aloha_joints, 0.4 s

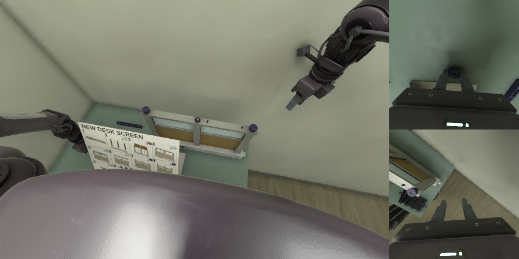R joints 123 45 -126 97 -76 21 96, 508 -269 358, 0 -1 -100, 65 -76 0, 38. L joints 64 74 -124 64 -32 25 -1, 307 574 18, -1 -17 -98, 100 -3 -1, 29. Torso joints 939. Base. Camera 120 14 772, 47 9 -88, 19 -98 0
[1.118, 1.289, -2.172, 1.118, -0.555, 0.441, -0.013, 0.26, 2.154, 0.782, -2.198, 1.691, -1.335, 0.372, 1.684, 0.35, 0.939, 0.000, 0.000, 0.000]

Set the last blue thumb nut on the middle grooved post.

[1.200, 1.360, -2.162, 1.194, -0.647, 0.404, -0.062, 0.00, 2.155, 0.783, -2.198, 1.693, -1.335, 0.371, 1.684, 0.35, 0.939, 0.000, 0.000, 0.000]
